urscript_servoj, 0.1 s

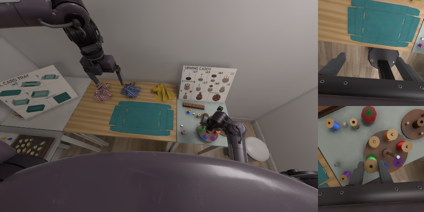R joints -15 11 13 111 -57 -79 73, 397 -298 146, 23 -11 -97, -41 -91 0, 30. L joints 139 45 -131 108 -77 30 145, 462 250 463, 0 0 -100, 0 -100 0, 110. Torso joints 875. Base. Camera 123 5 821, 52 2 -85, 5 -100 0
servoj([-0.2620, 0.1897, 0.2260, 1.9351, -0.9866, -1.3721, 1.2809]) # right
rq_move(186) # right
servoj([2.4222, 0.7816, -2.2881, 1.8903, -1.3376, 0.5193, 2.5281]) # left
rq_move(0) # left
set_torso([0.875])
set_base([0.000, 0.000, 0.0000])

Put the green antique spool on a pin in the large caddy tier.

servoj([-0.2778, 0.2866, 0.1531, 1.9081, -0.9348, -1.3002, 1.3455]) # right
rq_move(254) # right
servoj([2.4220, 0.7815, -2.2887, 1.8893, -1.3374, 0.5193, 2.5268]) # left
set_base([0.000, 0.000, 0.0002])
